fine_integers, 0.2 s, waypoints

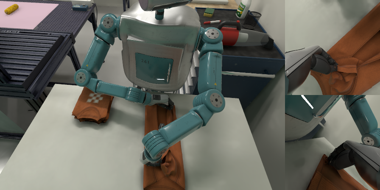R 274 123 24, -12 48 -87, -21 84 50, 0, tips 13 45 122, 22 53 125, 5 54 125. L 572 130 28, -15 57 -81, -19 79 58, 0, tips 15 -41 125, 22 -50 126, 3 -48 125. Base. Camera 814 117 751, -62 -16 -77, -27 96 1
27362,12315,2397,3580,-29506,-7844,0,1339,4547,12214,2246,5307,12519,495,5448,12535,57219,13034,2812,3520,-28931,-9323,0,1478,-4051,12470,2191,-4991,12557,340,-4792,12547,0,0,0

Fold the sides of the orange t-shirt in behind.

27377,12158,2397,3579,-29504,-7845,0,1845,6965,10974,1910,3315,11518,509,4309,11969,57249,12719,2863,3519,-28931,-9328,0,1893,-7441,10764,1799,-2637,11335,514,-3752,11901,-4,-4,0
